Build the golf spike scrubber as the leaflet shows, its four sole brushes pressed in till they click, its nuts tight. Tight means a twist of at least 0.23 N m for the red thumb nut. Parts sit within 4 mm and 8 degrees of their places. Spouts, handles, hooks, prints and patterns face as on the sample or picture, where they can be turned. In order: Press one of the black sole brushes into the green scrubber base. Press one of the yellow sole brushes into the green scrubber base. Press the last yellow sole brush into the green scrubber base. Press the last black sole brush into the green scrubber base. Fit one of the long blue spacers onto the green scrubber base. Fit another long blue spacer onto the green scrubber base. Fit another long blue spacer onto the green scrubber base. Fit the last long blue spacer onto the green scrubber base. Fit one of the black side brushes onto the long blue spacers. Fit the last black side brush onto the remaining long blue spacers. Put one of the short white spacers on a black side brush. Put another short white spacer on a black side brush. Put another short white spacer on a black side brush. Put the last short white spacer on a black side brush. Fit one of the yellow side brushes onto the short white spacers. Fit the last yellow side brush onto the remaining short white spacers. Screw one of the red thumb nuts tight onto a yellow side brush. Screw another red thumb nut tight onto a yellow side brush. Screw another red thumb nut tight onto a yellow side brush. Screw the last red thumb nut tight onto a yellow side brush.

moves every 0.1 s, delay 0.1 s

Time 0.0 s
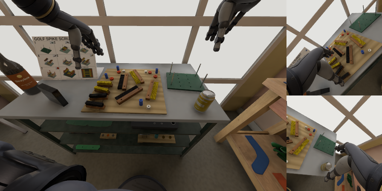C544 R554524340500600500529500596096t515488623i521606624m504606625r487607622l472604602e598495255 L450536336500600500471500404096t515512623i521394624m504394625r487393622l472396602e377513274 E517544

hold
R500498500 L500498500
R500493500e500493500 L500492500e500493500
R500485500e500485500 L500485500e500485500
R500479499e500480500 L500479499e500479500
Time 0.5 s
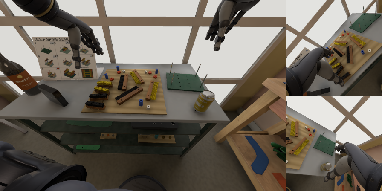C544 R554523340500600500529500596096t515488623i521606624m504606625r487607622l472604602e597496255 L450536336500600500471500404096t515512623i521394624m504394625r487393622l472396602e377514273 E517544

R500475499e499478500 L500475499e501477499
R500475500e499478500 L500475500e501477499
R500478500e500479500 L500478500e500479500
R500479500e500479500 L500479500e500479500
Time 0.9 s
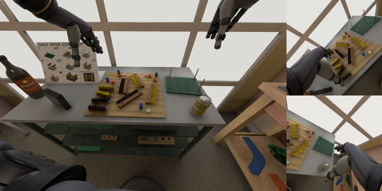C544 R554522340500600500529500596096t515488623i521606624m504606625r487607622l472604602e597496255 L450535336500600500471500404096t515512623i521394624m504394625r487393622l472396602e377514273 E517544

R501479500e500479500 L500480500e500479500
R501480500e500479500 L500480500e500480500
R500480499e500480500 L501480500e500480500
R500481499e500480500 L501481500e500480500
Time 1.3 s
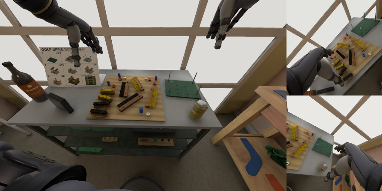C544 R554522340500600500529500596096t515488623i521606624m504606625r487607622l472604602e597495255 L450535336500600500471500404096t515512623i521394624m504394625r487393622l472396602e377513273 E517544

R500480500e500480500 L500481500e500481500
R500481500e500480500 L500481500e499481500
R500483500e501481500 L500482500e499482500
R500488500e502483500 L500488499e498485501
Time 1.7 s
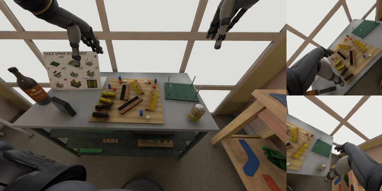C544 R554522340500600500529500596096t515488623i521606624m504606625r487607622l472604602e597495255 L450535336500600500471500404096t515512623i521394624m504394625r487393622l472396602e377513273 E517544

L500495499
hold
hold
hold
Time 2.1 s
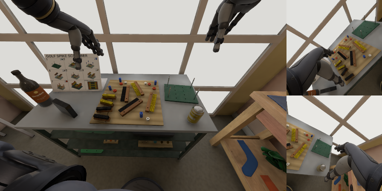C544 R554524340500600500529500596096t515488623i521606624m504606625r487607622l472604602e598495255 L450537336500600500471500404096t515512623i521394624m504394625r487393622l472396602e377513274 E517544

L500499500
hold
B501500505
B503500514
B506500524
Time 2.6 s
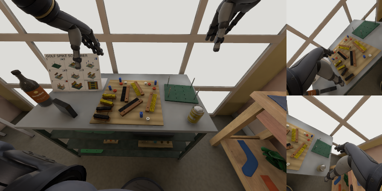C544 R554524340500600500529500596096t515488623i521606624m504606625r487607622l472604602e597495255 L450536336500600500471500404096t515512623i521394624m504394625r487393622l472396602e377513274 E517544

B508500533
R498500502 B510500542
L498500500 B511501551
B513501558
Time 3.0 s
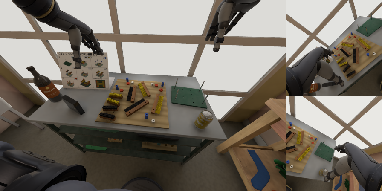C544 R554524340500600500529500596096t515488623i521606624m504606625r487607622l472604602e597495255 L450536336500600500471500404096t515512623i521394624m504394625r487393622l472396602e377513274 E517544

B515501564
L499500500 B516501569
R500500501 B517501574
R499500501 B518501577
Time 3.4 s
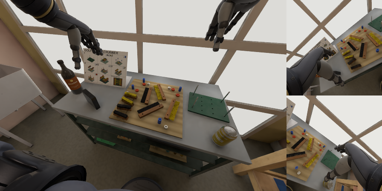C544 R554524340500600500529500596096t515488623i521606624m504606625r487607622l472604602e597495255 L450536336500600500471500404096t515512623i521394624m504394625r487393622l472396602e377514274 E517544

B518501579
B518502580
B518502580
B518502578
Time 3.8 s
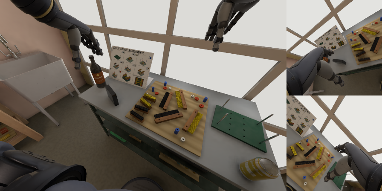C544 R554524340500600500529500596096t515488623i521606624m504606625r487607622l472604602e597495255 L450536336500600500471500404096t515512623i521394624m504394625r487393622l472396602e377514273 E517544

B518501575
B517501571
B516501567
B514501562
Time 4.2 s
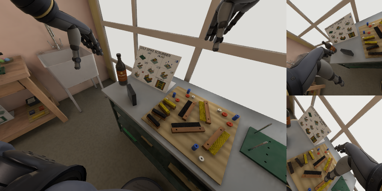C544 R554524340500600500529500596096t515488623i521606624m504606625r487607622l472604602e597495255 L450536336500600500471500404096t515512623i521394624m504394625r487393622l472396602e377514273 E517544

B512501554
B510501546
R501499498 B509501538
L502499499 B507501529
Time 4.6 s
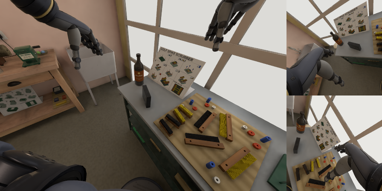C544 R554524340500600500529500596096t515488623i521606624m504606625r487607622l472604602e597495255 L450536336500600500471500404096t515512623i521394624m504394625r487393622l472396602e377514273 E517544

R502500499 L502500500 B505501519
R502500499 B502501509
L501499499
R501499498 L501499499
